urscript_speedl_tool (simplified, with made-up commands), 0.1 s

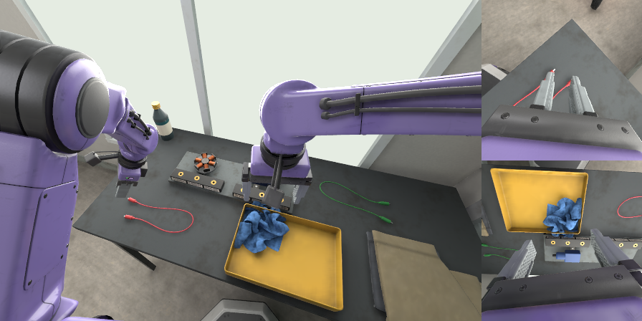R 66 368 224, 0 100 0, -100 0 7, 94. L -365 522 335, -51 84 -19, -35 0 94, 28. Base. Camera 1372, 0 76 65, 100 0 0

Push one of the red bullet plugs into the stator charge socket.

right: speedl(in_tool([0.000, 0.000, 0.000, 0.00, 0.00, 0.00]), a=5)
right: rq_move(0)
left: speedl(in_tool([-0.054, 0.008, 0.053, -0.40, 0.37, 0.49]), a=5)
left: rq_move(180)
set_base([0.000, 0.000, 0.00])
